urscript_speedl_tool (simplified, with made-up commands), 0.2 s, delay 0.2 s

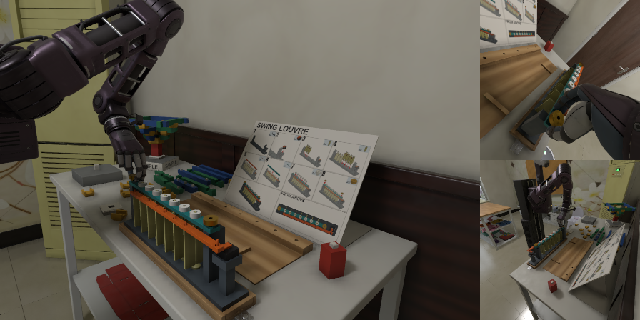R -263 215 708, 0 100 -1, 71 -1 -71, 30, tips 13 18 104, 20 60 105, 5 61 105, -8 33 55, -18 33 50. Base. Camera 1143, 1 23 97, 100 -2 0

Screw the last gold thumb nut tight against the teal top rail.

speedl(in_tool([0.001, 0.001, 0.003, 0.00, 0.00, 0.22]), a=5)
rq_move(195)
set_thumb([0.000, 0.000, 0.000])
set_index([0.000, 0.000, 0.000])
set_middle([0.000, -0.005, 0.000])
set_ring([0.000, 0.000, 0.000])
set_little([0.000, 0.000, 0.000])
set_base([0.000, 0.000, 0.00])
